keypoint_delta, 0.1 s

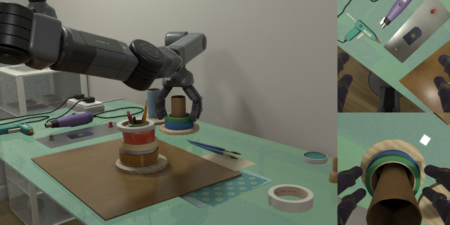R 24 402 1562, 0 100 0, -94 0 35, 107, tips 22 -63 176, 22 63 176, -22 64 176, -22 -63 176. L -437 160 1505, 0 100 0, 98 0 -18, 151, tips 22 88 176, 22 -88 176, -22 -88 176, -22 88 176. Camera 457, -1 24 97, 100 3 0

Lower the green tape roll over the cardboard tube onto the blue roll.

R500486500505501499496501502t500499500i500500500m500500500r500499500 L500500500
